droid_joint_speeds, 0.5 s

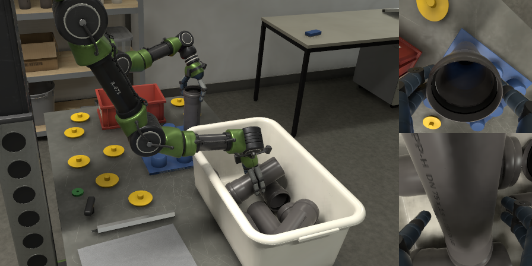R joints 2 17 67 42 -73 77, 630 -172 101, 26 -1 -97, -6 -100 0, 100, tips 0 -59 145, 12 58 146, -12 58 147. L joints 23 23 75 39 -92 101, 599 366 192, -1 1 -100, 50 -87 -1, 75, tips 0 46 145, 12 -47 147, -12 -46 147. Torso joints 715. Base. Camera -37 -1298 1038, 32 80 -50, 93 -35 4

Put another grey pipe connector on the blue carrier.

[0.00, 0.00, 0.00, 0.00, 0.00, 0.00, 0.41, 0.000, 0.029, 0.001, 0.000, -0.032, 0.001, 0.000, -0.029, 0.001, 0.00, 0.00, 0.01, 0.00, -0.01, 0.01, 0.40, 0.000, 0.061, 0.010, 0.000, -0.054, 0.006, 0.000, -0.052, 0.006, 0.000, 0.000, 0.000, 0.000]
